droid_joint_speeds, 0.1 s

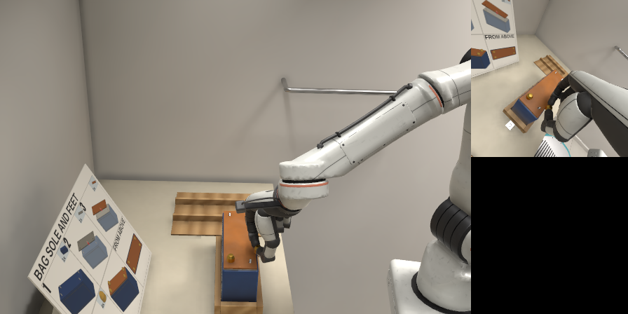R joints -28 0 120 -64 80 89, 503 84 143, 1 0 -100, 42 -91 1, 2, tips 24 50 154, 26 83 156, 9 64 89, -15 61 80, -31 60 72. Torso joints 435. Base. Camera 431 1058 862, 12 -89 -45, -99 -16 4

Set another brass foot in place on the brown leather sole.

[0.02, 0.19, -0.11, 0.01, -0.09, 0.07, 1.00, 0.000, 0.000, 0.000, 0.000, 0.000, 0.000, 0.000, 0.000, 0.000, 0.000, 0.000, 0.000, 0.000, 0.000, 0.000, 0.000, 0.000, 0.000, 0.00]
